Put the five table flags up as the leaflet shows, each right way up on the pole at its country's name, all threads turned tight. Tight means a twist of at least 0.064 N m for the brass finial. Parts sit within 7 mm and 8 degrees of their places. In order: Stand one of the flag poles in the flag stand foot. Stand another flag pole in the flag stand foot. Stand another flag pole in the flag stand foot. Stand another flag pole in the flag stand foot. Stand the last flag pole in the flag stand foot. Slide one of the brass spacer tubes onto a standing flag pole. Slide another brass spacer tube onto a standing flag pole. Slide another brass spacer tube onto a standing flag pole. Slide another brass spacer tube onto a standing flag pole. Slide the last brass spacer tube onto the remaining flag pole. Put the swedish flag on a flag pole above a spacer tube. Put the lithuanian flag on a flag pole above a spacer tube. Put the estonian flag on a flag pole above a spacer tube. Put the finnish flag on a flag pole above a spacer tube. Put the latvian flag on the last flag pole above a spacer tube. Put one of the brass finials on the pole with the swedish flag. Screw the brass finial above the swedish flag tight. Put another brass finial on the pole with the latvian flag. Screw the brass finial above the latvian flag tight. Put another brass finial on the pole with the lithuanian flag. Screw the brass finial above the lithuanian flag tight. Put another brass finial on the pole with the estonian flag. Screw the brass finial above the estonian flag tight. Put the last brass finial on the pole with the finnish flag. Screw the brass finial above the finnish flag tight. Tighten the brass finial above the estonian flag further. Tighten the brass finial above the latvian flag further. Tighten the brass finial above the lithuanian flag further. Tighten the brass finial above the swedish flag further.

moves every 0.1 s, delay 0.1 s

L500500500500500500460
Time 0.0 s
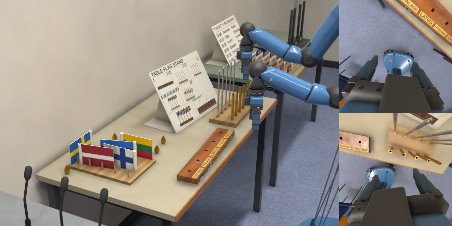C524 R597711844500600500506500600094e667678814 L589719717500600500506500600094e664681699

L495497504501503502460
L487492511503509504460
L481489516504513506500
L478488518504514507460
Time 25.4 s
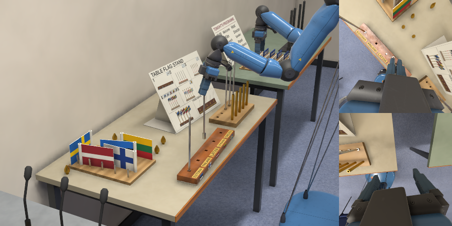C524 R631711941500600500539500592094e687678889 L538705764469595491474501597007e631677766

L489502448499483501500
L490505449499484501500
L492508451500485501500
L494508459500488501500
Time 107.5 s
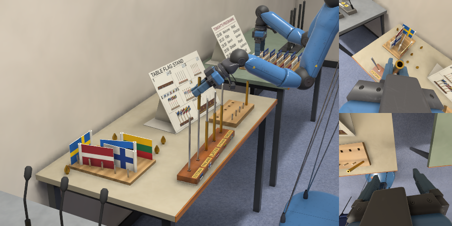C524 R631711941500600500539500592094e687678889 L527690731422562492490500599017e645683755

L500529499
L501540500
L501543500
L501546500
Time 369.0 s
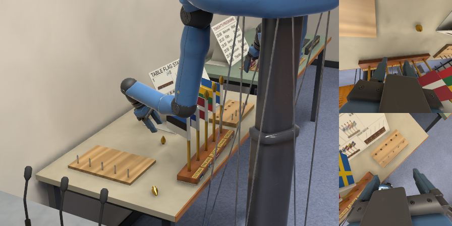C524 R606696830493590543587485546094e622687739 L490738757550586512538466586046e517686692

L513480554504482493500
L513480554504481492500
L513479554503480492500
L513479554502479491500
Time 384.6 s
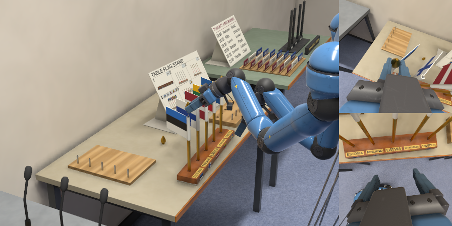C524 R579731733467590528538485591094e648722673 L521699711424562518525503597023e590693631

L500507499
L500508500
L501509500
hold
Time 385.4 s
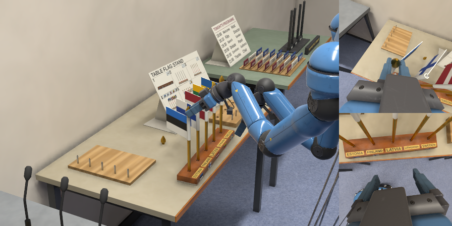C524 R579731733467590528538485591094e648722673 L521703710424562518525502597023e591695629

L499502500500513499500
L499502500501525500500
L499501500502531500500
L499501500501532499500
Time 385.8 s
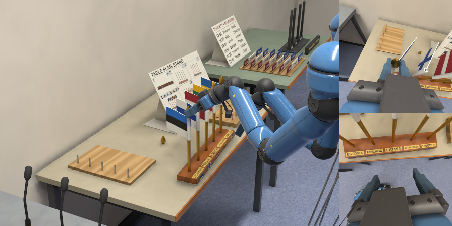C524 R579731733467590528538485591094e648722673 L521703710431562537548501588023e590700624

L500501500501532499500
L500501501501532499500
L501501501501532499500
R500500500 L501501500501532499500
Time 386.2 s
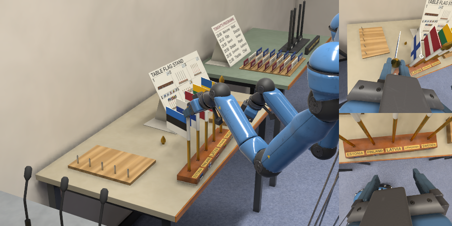C524 R579731733467590528538485591094e648722673 L521703710457562566583499555023e585705614

L500501500501532499500
L500501500500532499500
L501501500500532499500
L501502500500532499500
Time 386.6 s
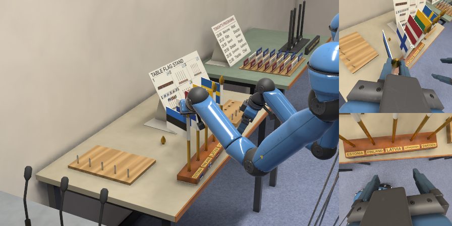C524 R579731733467590528538485591094e648722673 L522703710493561579599498511023e575703611

L500502500500531499500
L500501500500529499500
L500501500500518500500
L500501500500506500500
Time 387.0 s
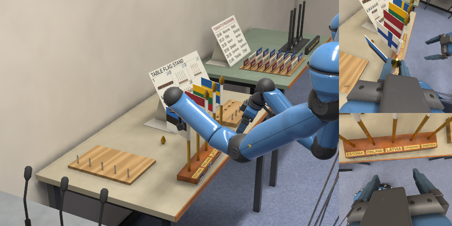C524 R579731733467590528538485591094e648722673 L522703711528560575594497467023e563692614

hold
hold
L500501500500500500523
hold
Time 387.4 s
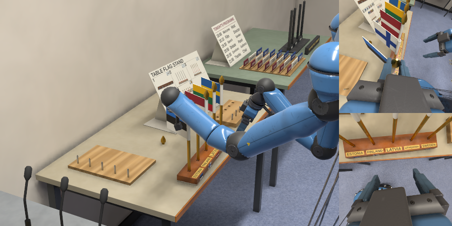C524 R579731733467590528538485591094e648722673 L522703710529560574594498465023e561690615

hold
hold
hold
hold
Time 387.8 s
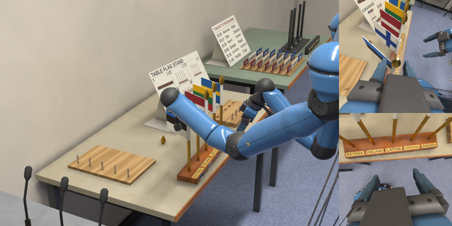C524 R578731733467590528538485591094e648722673 L522703710530560574594497465046e561690615

L500499501498495501500
L500498504489479502500
L501497506481463503500
L500497504477457502500
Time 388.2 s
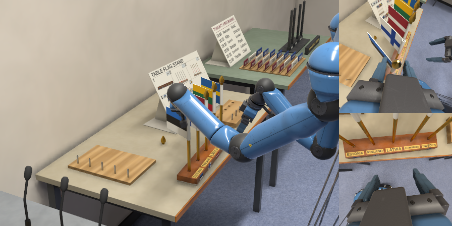C524 R578731733467590528538485591094e648722673 L521703711513569572599496486046e564692616

L498500500476455498500
L497501498477455494500
L498502497478455491500
L499502496480455487500
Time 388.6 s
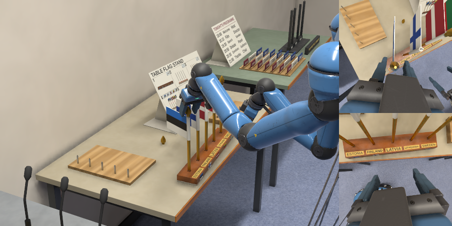C524 R579731733467590528538485591094e648722673 L521703712479590539585498552046e572688627

L500501496484456485500
L501500496488462486500
L503500497492468487500
L502501498495469487500
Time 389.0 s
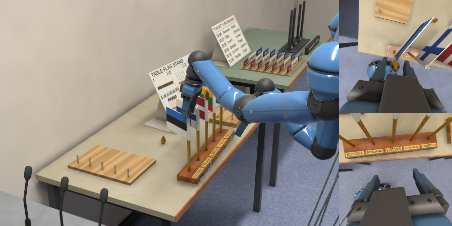C524 R579731733467590528538485591094e648722673 L521704710486599506539500592046e570668640

L502501499497464488500
L501501499498458490500
L501501499499456495500
L501500499500455499500
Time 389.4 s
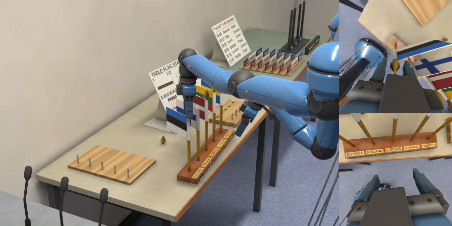C524 R578731733467590528538485591094e648722673 L521704710501600498482502598046e564647644

L501501500500455500500
L500500500499455501500
L500500500499455501500
L501500500499455501500
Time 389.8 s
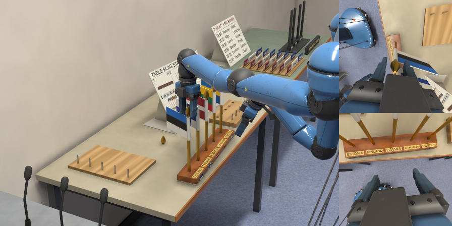C524 R579731733467590528538485591094e648722673 L522704710502600498424503565046e564646644

L500500500499455500500
L500499500499458501460
L500499500499474501460
L501501500500491500460
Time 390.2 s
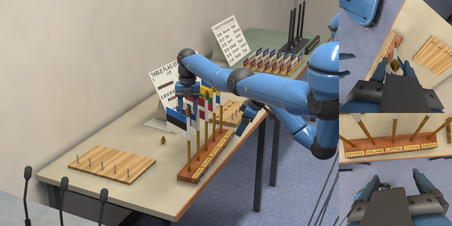C524 R579731733467590528538485591094e648722673 L522704710502600498400502507046e564645644

hold
L500500499500500500466
hold
L500499500500504500500
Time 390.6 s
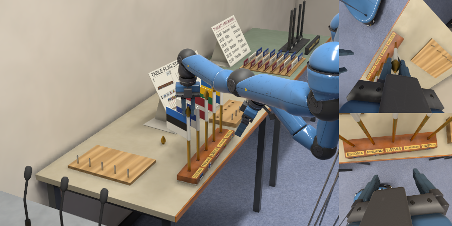C524 R579731733467590528538485591094e648722673 L522704710502600498400502504023e564646644

L500499500500523500500
L500499500501544499500
L500499500501553499500
L500499500501555499500
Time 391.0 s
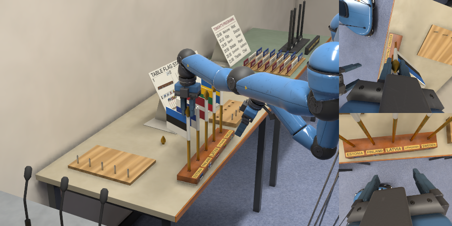C524 R579731733467590528538485591094e648722673 L522704710503600498412503547023e564644644

L501499499502555499500
L501499499502555499500
L500500500501556499500
L500499500501555499500
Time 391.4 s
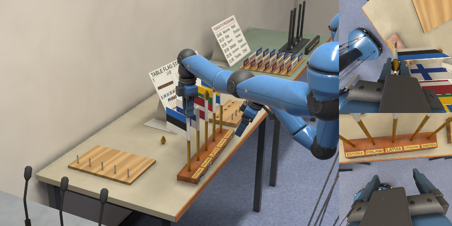C524 R578731733467590528538485591094e648722673 L522704710502600498476502597023e564647643

L501499500501555499500
L500499500501555499500
L500499500501555499500
L500499499502555499500
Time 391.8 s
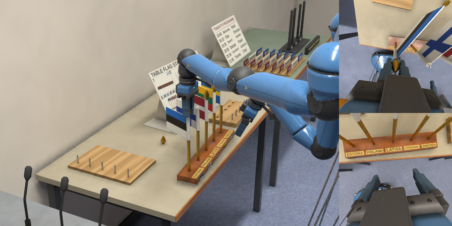C524 R579731733467590528538485591094e648722673 L522704710502600498556500583023e564644644

L500499499502555499500
L501499499501556499500
L501499500501556499500
L501499500501555499500
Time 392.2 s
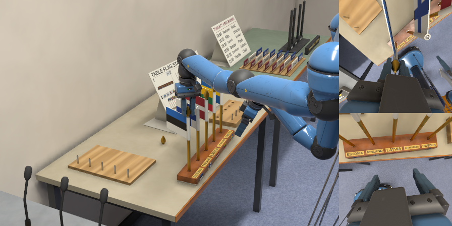C524 R578731733467590528538485591094e648722673 L522704710502600498599498513023e564647643

L500499500501555499500
L500499499501555499500
L500499499501555499500
L501500499501555499500
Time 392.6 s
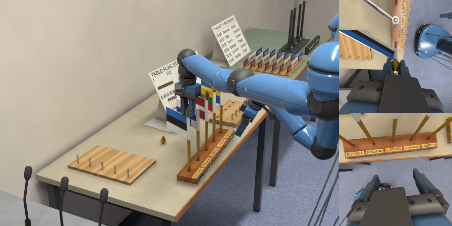C524 R579731733467590528538485591094e648722673 L522704710502600498576497435023e564646644

L501500499501555499500
L500499500501555499500
L500499500501555499500
L500499499501555499500
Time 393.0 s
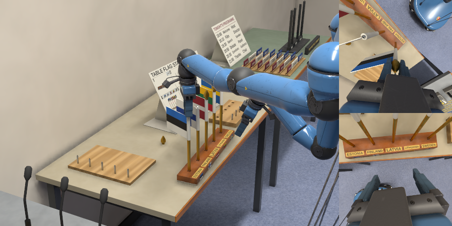C524 R579731733467590528538485591094e648722673 L522704710502600498502498400023e564645644

L501500499501556499500
L501500499501552499500
L500500499501532500500
L500499500500511500500
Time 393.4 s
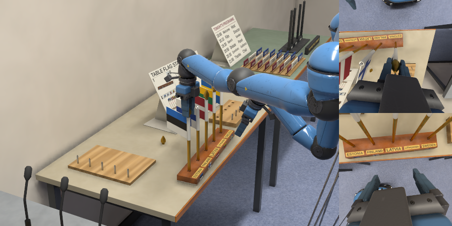C524 R579731733467590528538485591094e648722673 L522705710502600498432500427023e564645644

L500499500
hold
hold
hold
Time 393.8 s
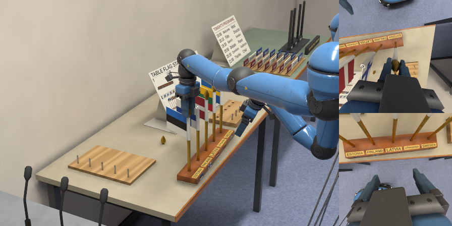C524 R579731733467590528538485591094e648722673 L522705710502600498429500430023e564644644

hold
L500499498
hold
hold
hold
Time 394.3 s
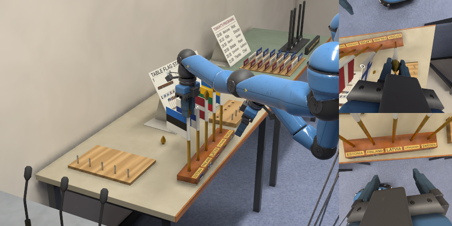C524 R579731733467590528538485591094e648722673 L522705710503600498429501430023e564646643

L501499500500500500522
hold
hold
hold
hold
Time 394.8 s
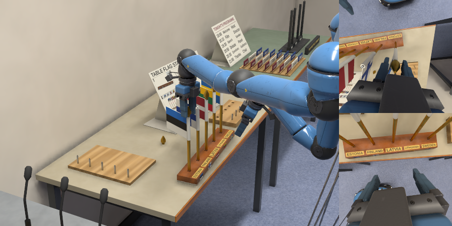C524 R579731733467590528538485591094e648722673 L522704710503600499429501430043e564647643

hold
L500500500499488500500
L499500500499465501500
L500499499499450501500
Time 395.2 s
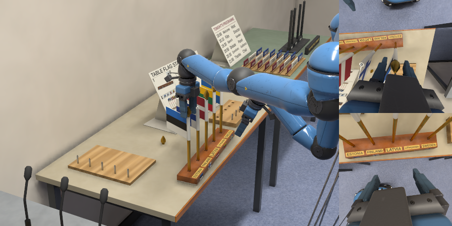C524 R579731733467590528538485591094e648722673 L522704710503600498440500420045e564645644

L500500499499446501500
L500499500499445501500
L500500500499445501500
L501500500498445501500
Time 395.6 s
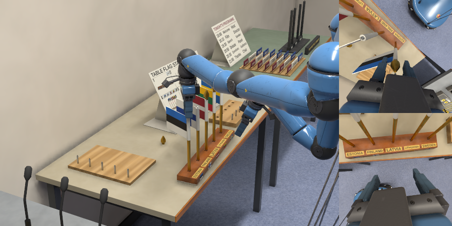C524 R579731733467590528538485591094e648722673 L522704710502600499518498402045e564647643

L500500500498445501500
L500499500499444501500
L500499499499444501500
L501500499499445501500
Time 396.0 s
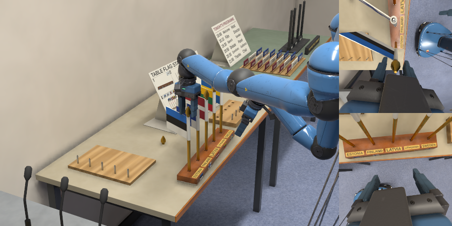C524 R579731733467590528538485591094e648722673 L522704710502600498586497448045e564646644

L500499500499445501500
L500500500499445500500
L500499500499445501500
L501500499498445501500
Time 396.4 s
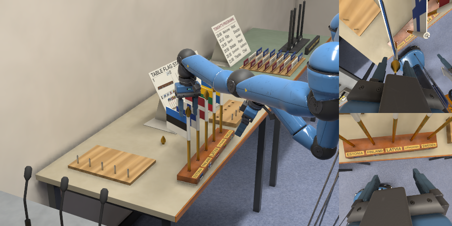C524 R579731733467590528538485591094e648722673 L522704710502600499596498529045e564646643

L501500500498445501500
L500500500499445501500
L500499500499445501500
L500500499499445501500
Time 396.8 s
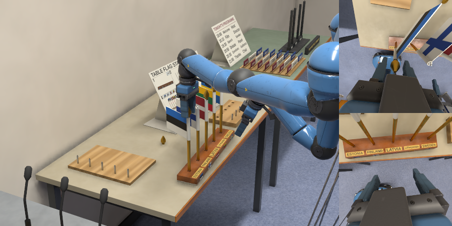C524 R579731733467590528538485591094e648722673 L522705710502600498542501591045e564646644

L500499500499445501500
L500500500499445501500
L500499500499445501500
L500500500499445501500
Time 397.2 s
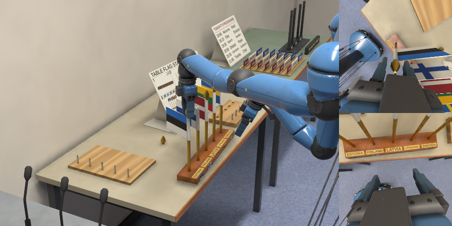C524 R579731733467590528538485591094e648722673 L522704710502600498461503592045e564646644

L500500500499445501500
L500499500499445501500
L500500500499445501500
L500499500499457501460
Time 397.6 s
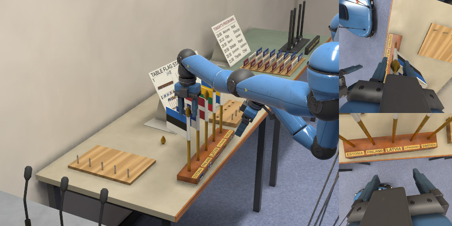C524 R579731733467590528538485591094e648722673 L522704710502600498405503532045e564646643

L501499500499479500460
L501500500500495500460
hold
L500500499500500500460
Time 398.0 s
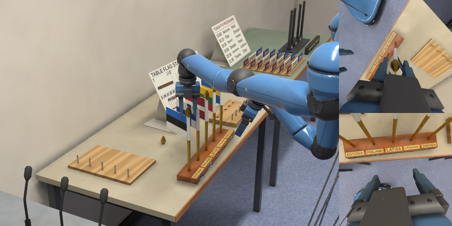C524 R579731733467590528538485591094e648722673 L522705710502600498400502504034e564646644

L500499500500500500473
L500499500
hold
L500499500500513500500
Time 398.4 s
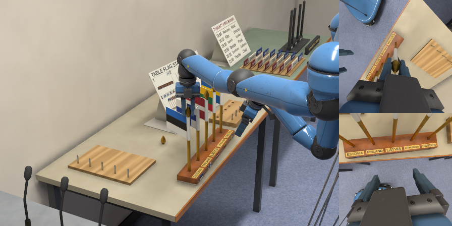C524 R579731733467590528538485591094e648722673 L522705710502600498400503504024e564646644

L500499500501535500500
L500499499501550499500
L500499499501554499500
L500499500501555499500
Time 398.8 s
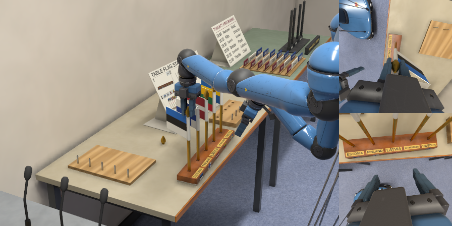C524 R579731733467590528538485591094e648722673 L522705710502600498417503556024e564646644

L501499500501555499500
L501499499501555499500
L500499499501555499500
L500499499501555499500
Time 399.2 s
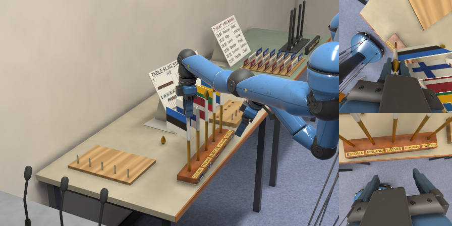C524 R579731733467590528538485591094e648722673 L522705710502600498486502599024e564646644

L501499499501555499500
L501499499501555499500
L501499499501556499500
L500499499501556499500
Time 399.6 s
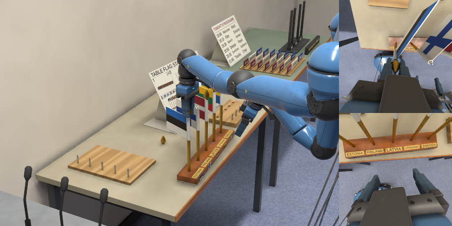C524 R578731733467590528538485591094e648722673 L522705710502600499565500576024e564647643

L500499499501555499500
L501499499501555499500
L501499499501555499500
L501499499501555499500
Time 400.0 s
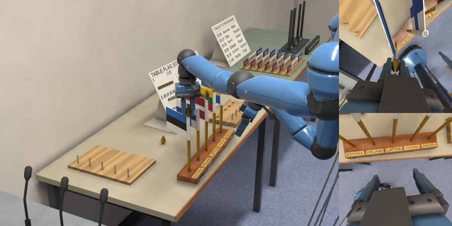C524 R579731733467590528538485591094e648722673 L522705710502600499600498503024e564648643

L500499499501555499500
L500499499501555499500
L501499499501555499500
L501499499501555500500
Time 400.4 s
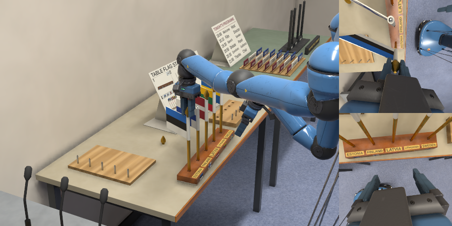C524 R579731733467590528538485591094e648722673 L522705710503600499569497428024e564647643

L501499499501556500500
L500499500501556499500
L500499500501555499500
L500499499501555499500
